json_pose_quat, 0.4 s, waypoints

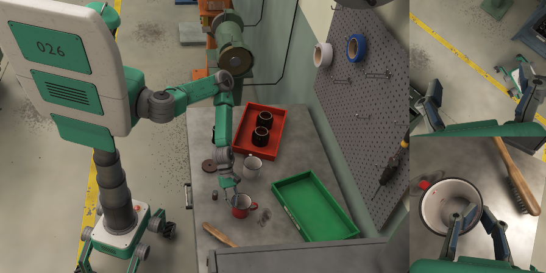R -52 -632 67, -54 -41 -73, -60 80 0, 5. L 370 352 332, 41 -14 -90, -30 -95 1, 116. Base. Camera -1051 -792 1494, 67 20 -71, 31 -95 2
{"right": {"position": [-0.052, -0.632, 0.067], "rotation": [0.348, 0.295, -0.882, 0.116], "gripper": 0.005}, "left": {"position": [0.370, 0.352, 0.332], "rotation": [0.039, 0.964, -0.148, 0.219], "gripper": 0.116}, "base": [0.000, 0.000, 0.000]}

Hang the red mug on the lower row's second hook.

{"right": {"position": [-0.053, -0.631, 0.070], "gripper": 0.000}}
